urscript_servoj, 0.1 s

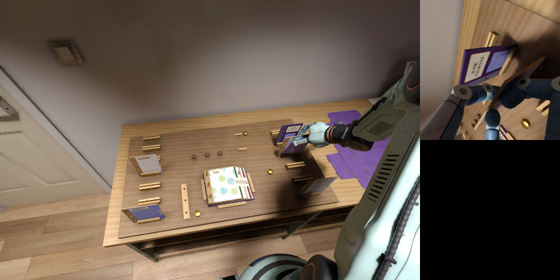R joints 40 39 113 -86 -38 -120, 509 -247 136, 66 20 -73, -75 17 -63, 20, tips 0 13 132, 16 13 107, -16 13 107. Torso joints 319. Base. Head -9 52. Camera 44 199 764, 61 -9 -78, -15 -99 0
servoj([0.6998, 0.6876, 1.9664, -1.4950, -0.6602, -2.0865])
rq_move(218)
set_thumb([0.000, 0.013, 0.132])
set_index([0.016, 0.013, 0.107])
set_middle([-0.016, 0.013, 0.107])
set_torso([0.319])
set_base([0.000, 0.000, 0.0000])
set_head([-0.1489, 0.9003])

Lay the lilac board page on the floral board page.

servoj([0.7254, 0.6786, 2.0413, -1.2560, -0.7784, -2.3214])
rq_move(201)
set_thumb([0.000, 0.031, 0.112])
set_index([0.017, 0.009, 0.109])
set_middle([-0.016, 0.009, 0.108])
set_base([0.000, 0.000, -0.0001])
